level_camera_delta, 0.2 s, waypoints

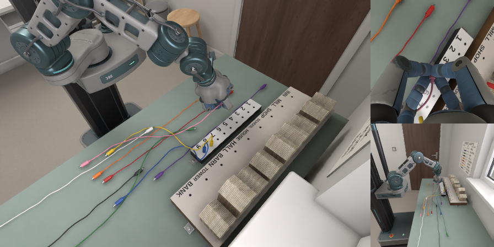R 99 566 513, 36 90 23, 57 -2 -82, 8, tips 0 -11 153, 8 0 152, 0 16 155, -16 0 156. Camera 1404, -4 80 60, 100 5 0

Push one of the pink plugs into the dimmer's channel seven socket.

R500500500500500500492t500510494i483500488m500475484r526500483
